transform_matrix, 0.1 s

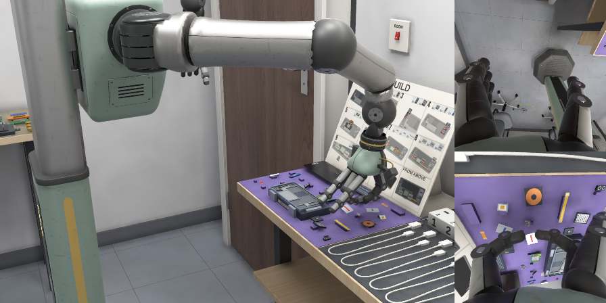R 540 -305 37, -13 7 -99, -99 -6 13, 14, tips 0 -17 129, 23 101 131, 0 15 131, -23 100 131. L 379 349 255, 0 0 -100, 0 -100 0, 126, tips 0 76 145, 23 -74 147, 0 -74 147, -23 -74 147. Base. Camera -226 -1324 632, 36 87 -34, 92 -40 -4
right matrix: 0.051 -0.990 -0.130 0.540 -0.996 -0.060 0.068 -0.305 -0.075 0.126 -0.989 0.037; gripper: 0.014; thumb: 0.000 -0.017 0.129; index: 0.023 0.101 0.131; middle: 0.000 0.015 0.131; ring: -0.023 0.100 0.131
left matrix: 1.000 0.001 -0.003 0.379 0.001 -1.000 0.000 0.349 -0.003 0.000 -1.000 0.255; gripper: 0.126; thumb: 0.000 0.076 0.145; index: 0.023 -0.074 0.147; middle: 0.000 -0.074 0.147; ring: -0.023 -0.074 0.147
base: 0.000 0.000 0.000

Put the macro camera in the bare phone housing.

right matrix: -0.270 -0.954 -0.127 0.540 -0.963 0.271 0.013 -0.304 0.022 0.126 -0.992 0.037; index: 0.023 0.103 0.129; middle: 0.000 0.014 0.131; ring: -0.023 0.103 0.129
left matrix: 1.000 0.001 -0.002 0.379 0.001 -1.000 0.001 0.349 -0.002 -0.001 -1.000 0.255
